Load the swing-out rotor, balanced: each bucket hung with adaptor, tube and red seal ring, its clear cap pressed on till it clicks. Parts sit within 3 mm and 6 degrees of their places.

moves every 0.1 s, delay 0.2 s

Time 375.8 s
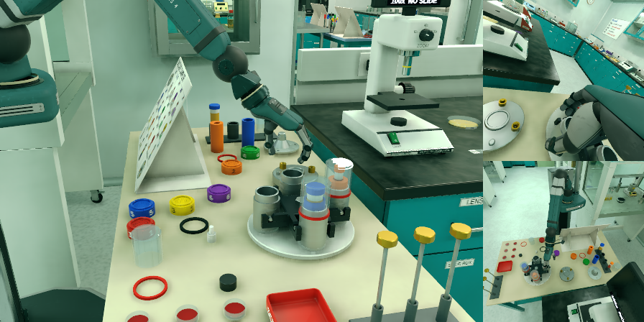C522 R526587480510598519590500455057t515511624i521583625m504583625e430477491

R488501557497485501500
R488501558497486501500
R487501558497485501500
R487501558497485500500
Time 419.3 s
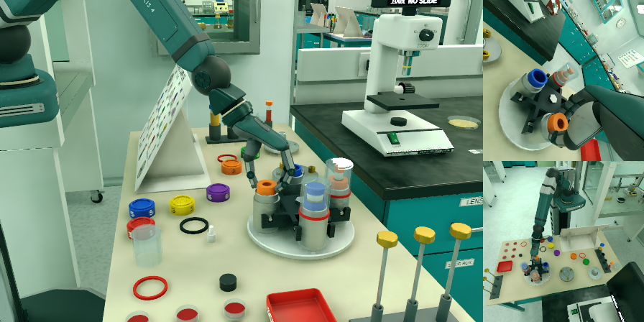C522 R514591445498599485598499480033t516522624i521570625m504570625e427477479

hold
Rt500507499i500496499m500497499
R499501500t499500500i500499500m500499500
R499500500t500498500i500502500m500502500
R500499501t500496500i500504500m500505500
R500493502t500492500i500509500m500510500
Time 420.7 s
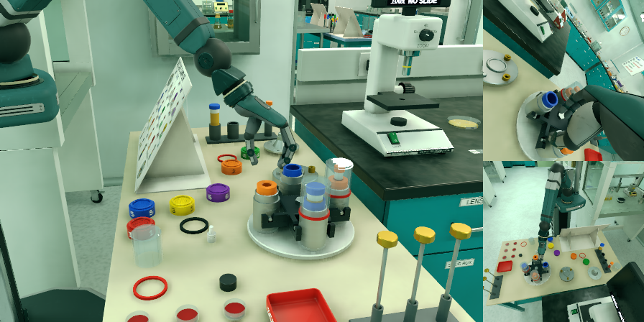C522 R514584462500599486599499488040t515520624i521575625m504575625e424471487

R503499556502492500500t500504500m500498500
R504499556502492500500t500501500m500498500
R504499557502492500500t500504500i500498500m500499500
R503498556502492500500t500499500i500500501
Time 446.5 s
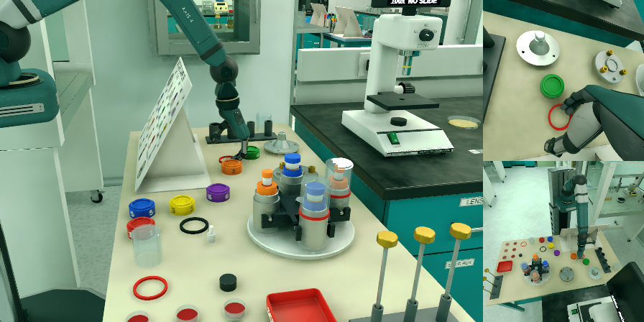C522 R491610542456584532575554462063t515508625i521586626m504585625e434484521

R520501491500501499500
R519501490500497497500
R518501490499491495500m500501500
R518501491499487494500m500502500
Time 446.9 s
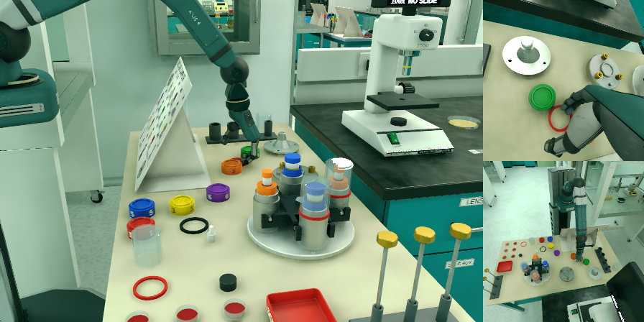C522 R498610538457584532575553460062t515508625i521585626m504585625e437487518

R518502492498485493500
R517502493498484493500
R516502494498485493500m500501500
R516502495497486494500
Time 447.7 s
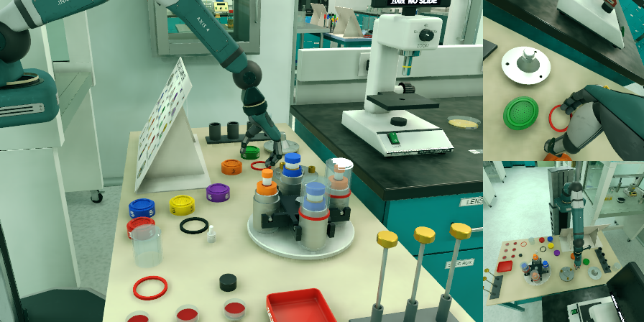C522 R512611532463592513592539489063t515507625i521585626m504586625e440492516

R499493500
R497487501
R498484500
R500488500500499498500
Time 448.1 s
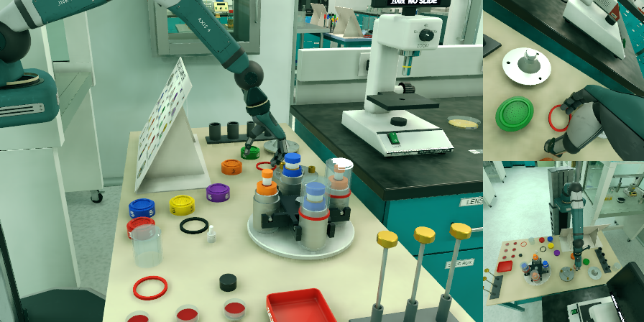C522 R514610531466594508594535496063t515507625i521586626m504586625e440492516

R502496500500497496500
R503500500499495492500
R505501500499494489500
R506501500499493487500
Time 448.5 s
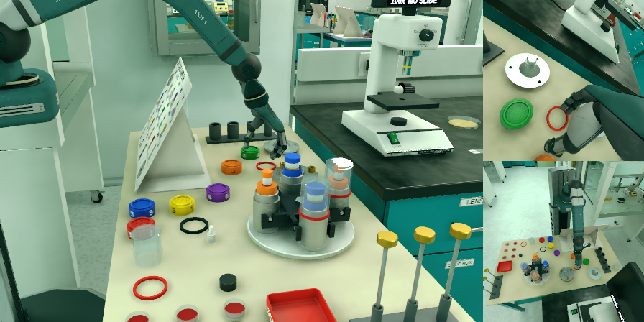C522 R514606531469595507595532497063t515507625i521586626m504586625e438488516

R506502501498493487500
R505501501498493487500
R505501501498494487500
R504501500498495490500
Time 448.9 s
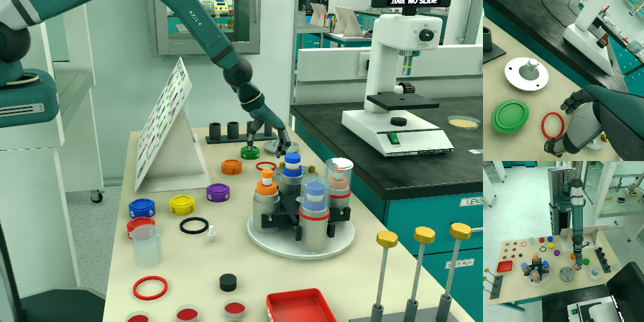C522 R517607531485599503599515506063t515507625i521586626m504586625e437486516

R503501500499497493500
hold
hold
hold
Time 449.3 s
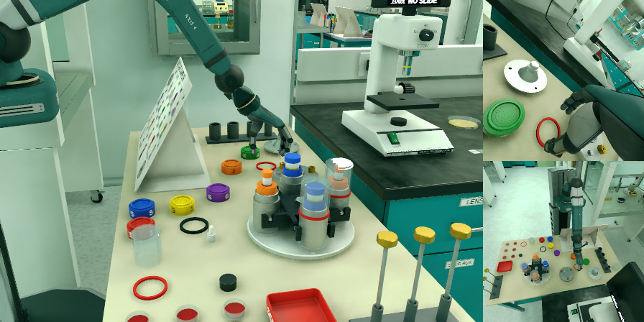C522 R519607531499600500599501513063t515507625i521586626m504586625e437486516

R499505499
R498511498
R497514498
R498514498t500504500i500496500m500495500
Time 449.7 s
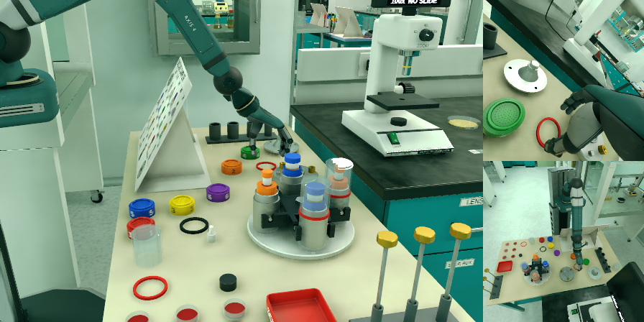C522 R519609531500600500599500513063t515507625i521586626m504586625e437487516

R499512499
R500510500t500504500i500496500m500495500
R500507500t500504500i500495500m500495500
R500504500t500504500i500495500m500495500
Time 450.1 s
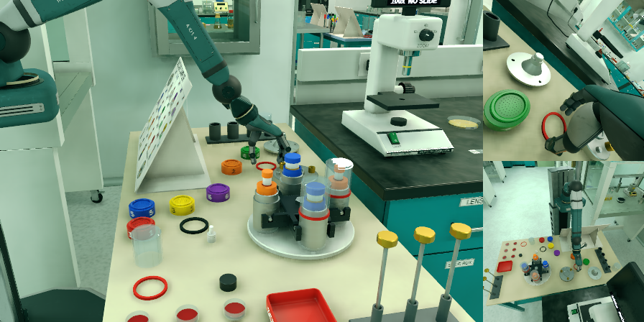C522 R518614531500600500599500513057t515510625i521582626m504582625e439490516

Rt500504500i500495500m500495500
Rt500499500i500495500m500495500
Ri500495500m500495500
Rt500501500i500499500m499500500
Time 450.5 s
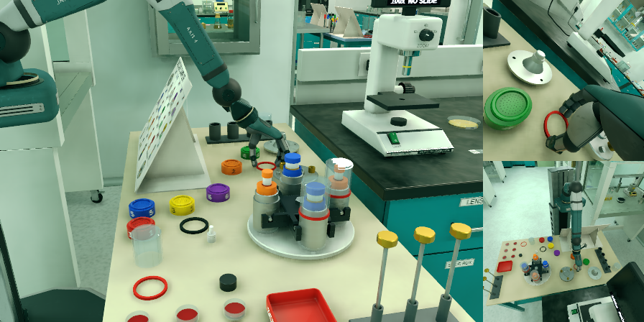C522 R519615531500600500599500513049t515513625i521577626m504576625e439491516

Rt500507500i500498500m500501500
Rt501509499i500498499
R500500500i500496499m500498499
R500499500t501508499i500495499m500497499
Ri500495500m500496500
Rt500506500i500496500
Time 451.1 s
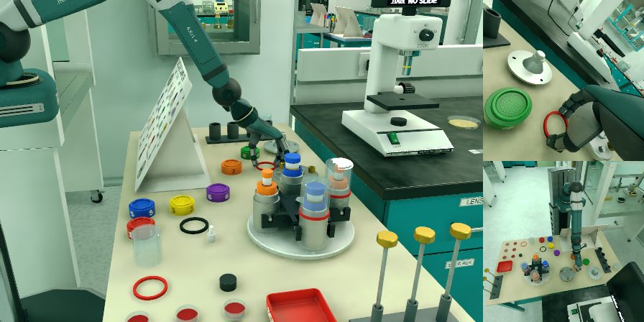C522 R518615531500600500599500513044t515516624i521574625m504576625e439491516

Rt500507500i500496500m500496500
R500500500t500507499i500496499
Rt500506499i500497499m500497499
Rt500505499
R500499499t500504499i500498499m500498499
R500492498i500498500
R501482496500500500500
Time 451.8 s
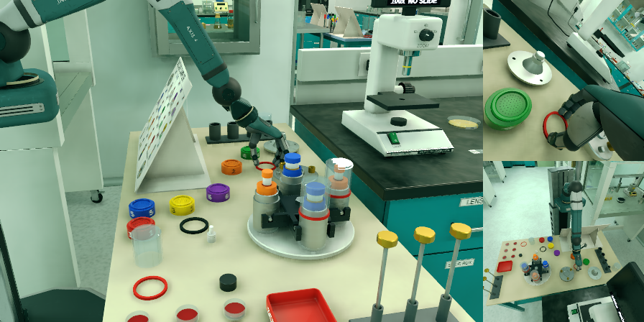C522 R518615531500600500599500513039t516518624i521571625m504574625e439491516

R502469491500502500500
R503460484500503500500
R504458475500504500500
R505462468500506500500
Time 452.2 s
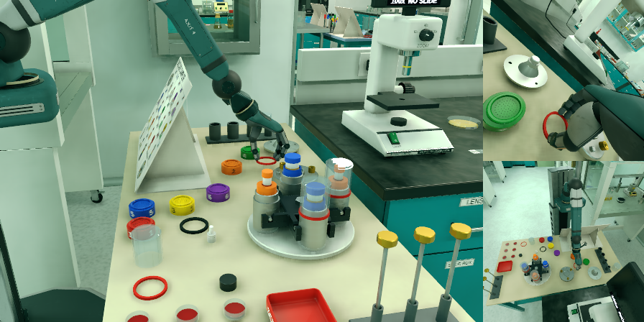C522 R519608529500600500599500512039t516518624i521571625m504574625e437486515

R506469460500507500500
R508474455500508500500
R508477452500508500500
R508478451500509501500
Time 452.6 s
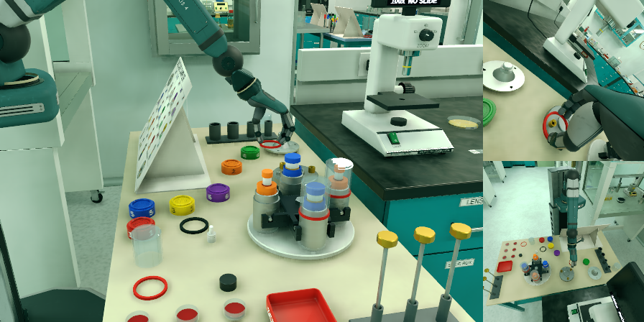C522 R521592516500600500600500504039t516518624i521571625m504574625e431476509

R508478451500508500500
R508479450500508500500
R507480450500508500500
R508481450500508500500
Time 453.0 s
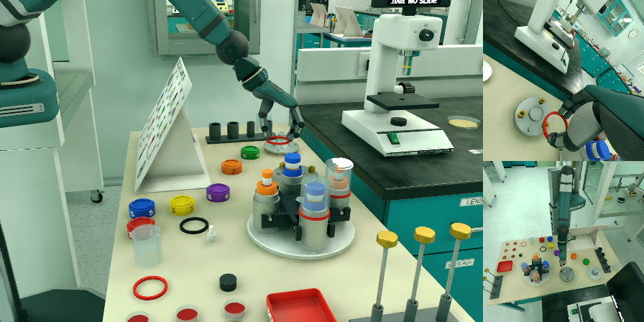C522 R524583497500600500600500492039t516518624i521571625m504574625e428473501

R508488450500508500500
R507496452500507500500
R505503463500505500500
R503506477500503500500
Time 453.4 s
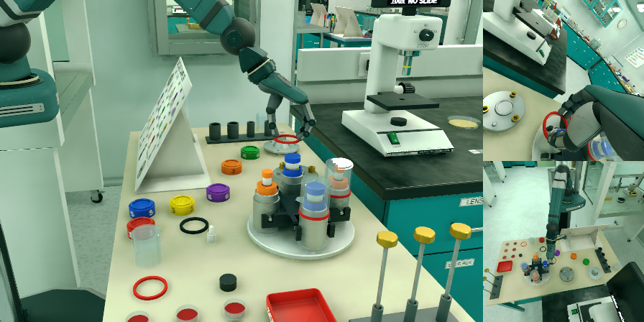C522 R527576477500600500598500481039t516518624i521571625m504574625e427473493

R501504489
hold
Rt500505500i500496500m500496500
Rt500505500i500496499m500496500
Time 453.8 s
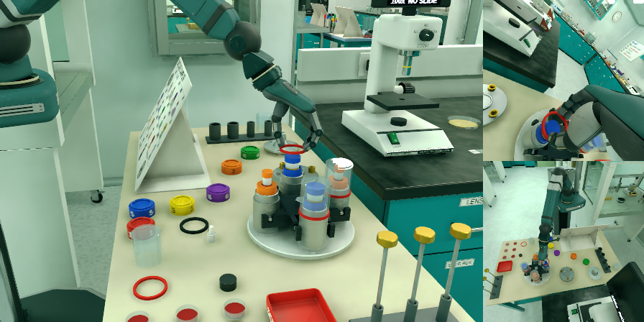C522 R529577467500600500597500475036t516520624i521570625m504573625e429476489

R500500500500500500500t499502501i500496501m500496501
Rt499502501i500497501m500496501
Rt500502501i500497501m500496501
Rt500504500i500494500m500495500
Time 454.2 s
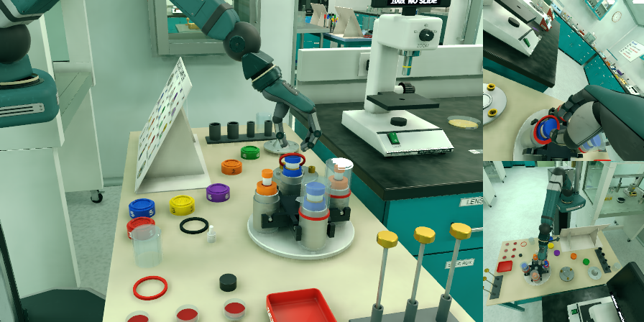C522 R529577466500600500597500475027t516525624i521566625m504569625e429476488

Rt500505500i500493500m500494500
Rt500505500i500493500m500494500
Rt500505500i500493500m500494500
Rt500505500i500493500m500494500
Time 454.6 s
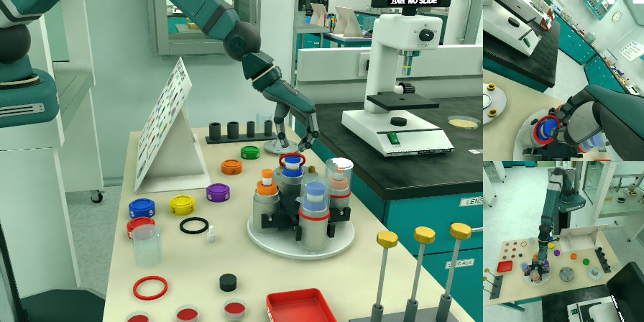C522 R529577466500600500597500475018t515528624i521561626m504563626e429476488

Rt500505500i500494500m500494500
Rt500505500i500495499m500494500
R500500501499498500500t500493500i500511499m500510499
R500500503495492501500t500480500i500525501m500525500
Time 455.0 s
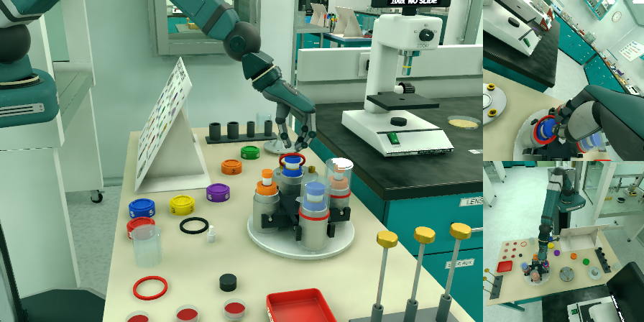C522 R529577466500600500597500475005t515534625i521553626m504556626e429476488

R500500505492488502500t500469500i500538500m500531500
R499500504492488502500i500528499
R499501504493490501500i500516498m500514499
R499501504494491501500i500505499
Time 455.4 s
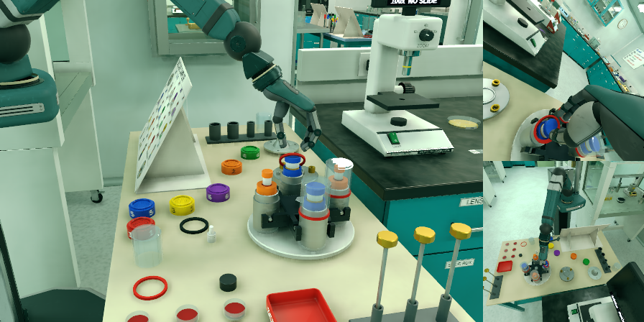C522 R529577467498600492599501486051t515514625i521580627m504580626e429476489

R500501504494491501500
R500501504494491502500
R499502503494491502500
R499502503494491501500
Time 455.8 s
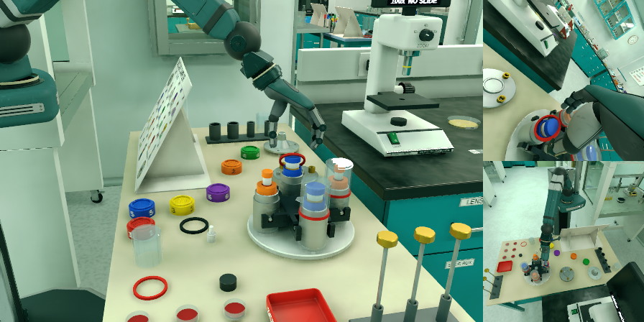C522 R528578468499599483600501500070t515504625i521589625m504589625e429476490

R499502503494491501500
R499503504494491501500
R499504503495493501500
hold
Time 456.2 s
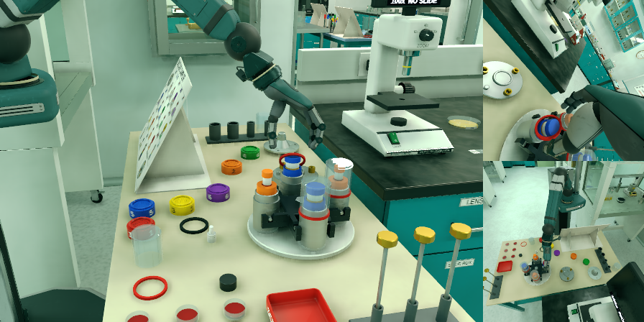C522 R528578469499597475599504511070t515504625i521589625m504589625e429476491

hold
R500499501500500500500
hold
R500500500
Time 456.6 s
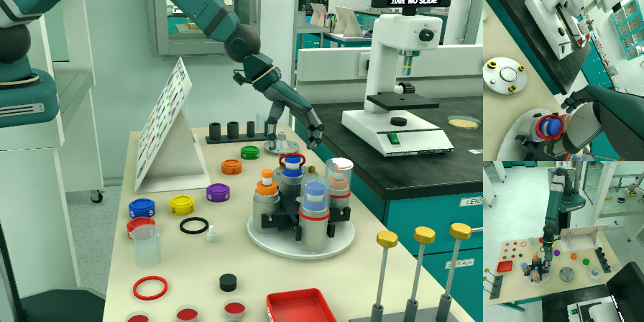C522 R528579470500596471598505517070t515504625i521589625m504589625e429476491

hold
R501504500
R501509500
R500514500
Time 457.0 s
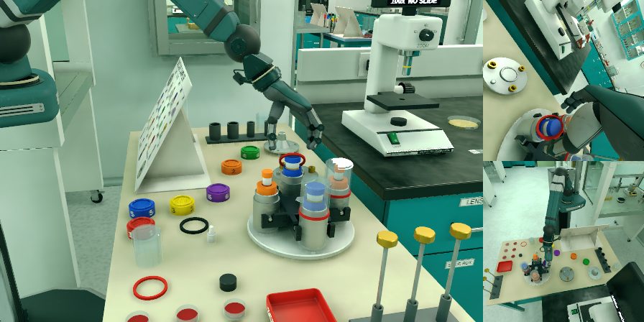C522 R528579470500596471598505517070t515504625i521589625m504589625e429476491

R500514500500500499500
R500512500
R500509500t500503500i500497500m500496500
R500505500t500501500i500499500m500499500
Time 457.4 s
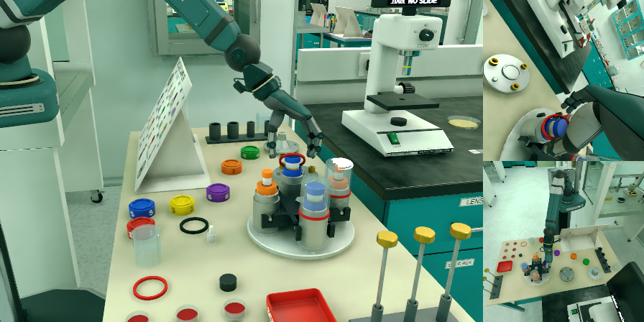C522 R528585470501596471598504517070t515504625i521589625m504589625e431478491

R500503500t500505500i500497500m500498500
Ri500495500m500495500
hold
Rt500504500i500495500m500495500
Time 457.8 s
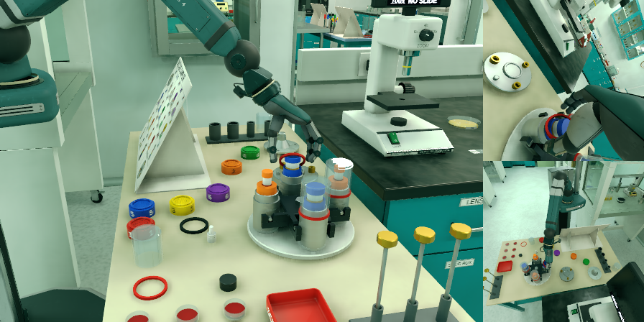C522 R528587470501596471598504517065t515507625i521587625m504587625e432480491

Rt500504500i500496500m500496500
hold
Rt499500500i500499500m500499500
Rt500504500i500497500m500499500
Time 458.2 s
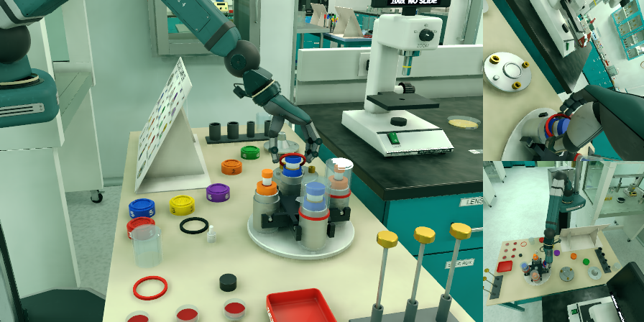C522 R528587470501596471598504517054t516512625i521581625m504581625e432480491

Rt500508500i500495500m500498500
Rt500507499
Rt500507499i500495499m500495499
Rt500504499i500498499
R500498501t499502500
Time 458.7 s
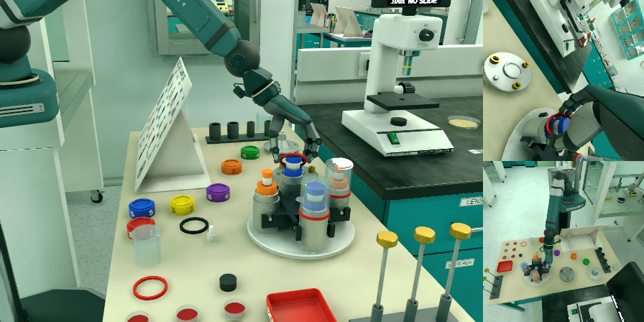C522 R528587470501596471598504517049t516515625i521576625m504581626e432480491

R501495502t499501500i500502501m501496500
R501493501503504498500
R501493498506510496500i500502501
R501494497508512495500t500502500i500501500
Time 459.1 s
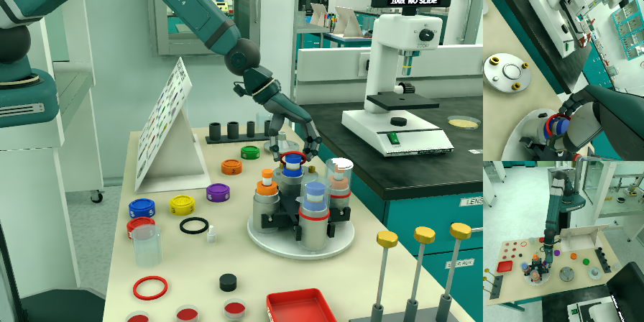C522 R529585470501596471598504517049t515513624i521575625m504580625e432479491

R501496497507510495500
R500498498506509496500t500501500
R500499497506509496500
R500498497507509496500
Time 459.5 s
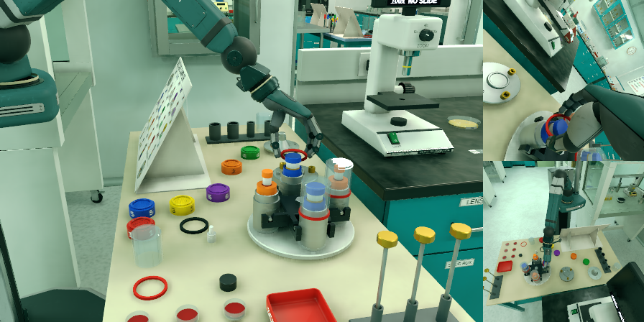C522 R529583470504598482600496500050t515513625i521576625m504580626e430478490

R500498497507509495500i500501500
R500499498507510495500m500498500
R500500498507510495500
R500499497507509495500
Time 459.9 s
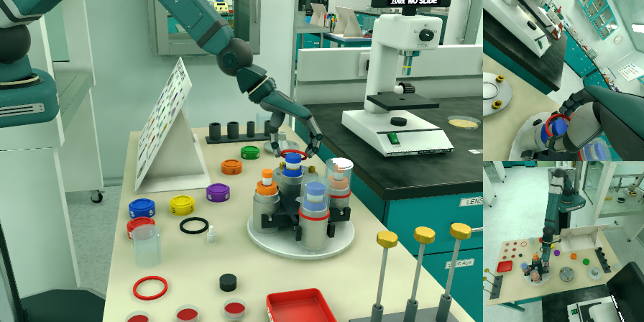C522 R529583469508599490599490488051t515512625i521577625m504580626e430477490

R499499497507509496500
R499499498507509496500
R499500498507509495500
R499500497507509495500
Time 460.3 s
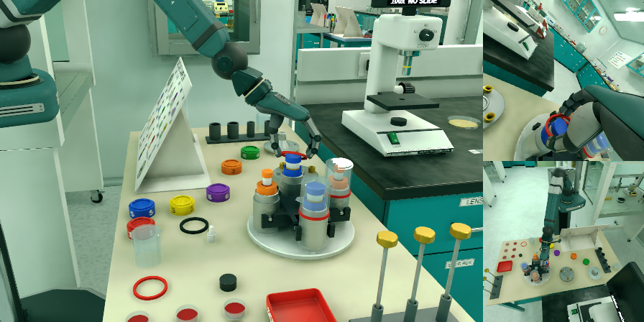C522 R529583468515599500595486472051t515512625i521577625m504580626e429476489

R499500497508509495500
R499500497508509495500
R499500498507509495500
R498501498507508495500
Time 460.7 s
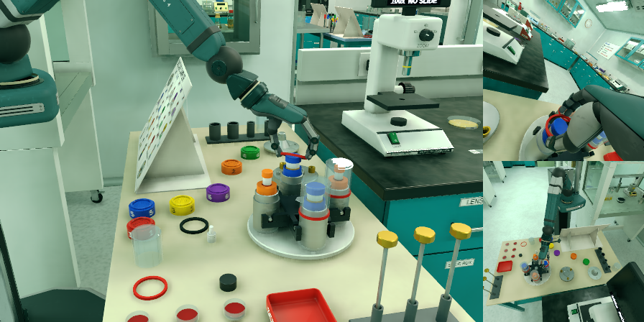C522 R529582468522597507590483460051t515512625i521577625m504580626e429476488

R499501498507508495500
R499501498507508495500
R499501498507507496500
R499502499507507496500
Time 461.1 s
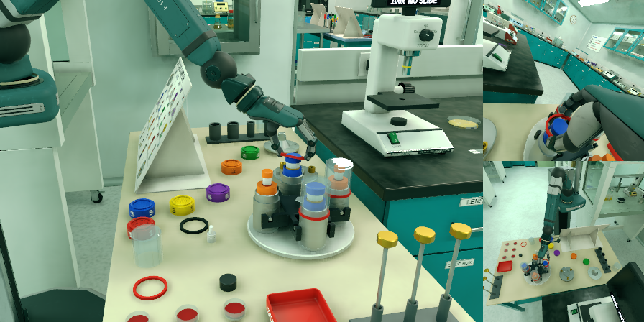C522 R529583467530594514583482447051t515512625i521577625m504580626e428476488

R499502499507507495500
R499502498507507495500
R498502498507507495500
R498503498509508495500
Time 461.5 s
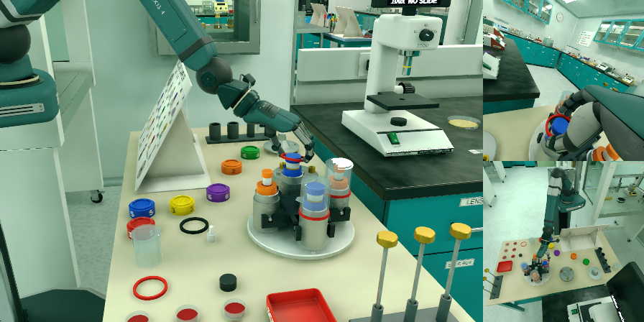C522 R529583467538590520576482438051t515512625i521577625m504580626e429476487

R499505498510509494500
R499507499508507495500
R499508499
hold
